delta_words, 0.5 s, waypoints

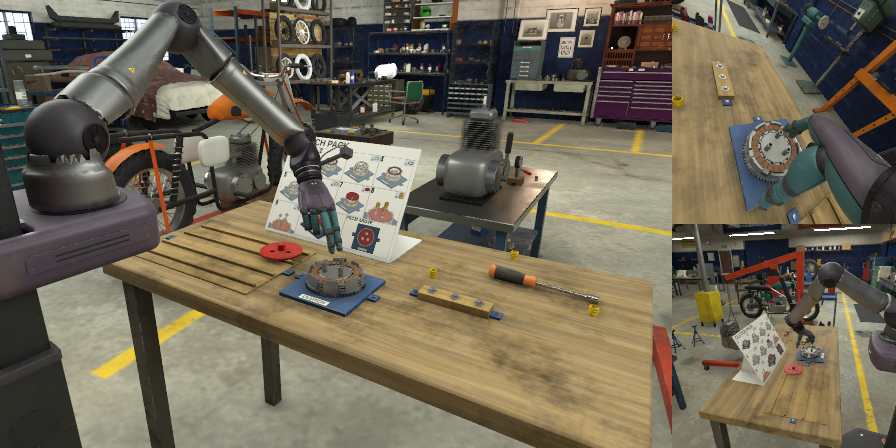R -14 393 982, 15 99 -2, 22 -5 -98, 96, tips 16 -11 123, 23 104 125, 6 102 126, -9 40 66, -21 39 60. Base. Camera 489, 0 34 94, 100 0 0

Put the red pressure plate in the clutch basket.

R left 18 up 8 away 18 tipaway 1 ccw 6 tipleft 1 close 25t499516501i500483501m500487499r500500499l500500500 B500500500
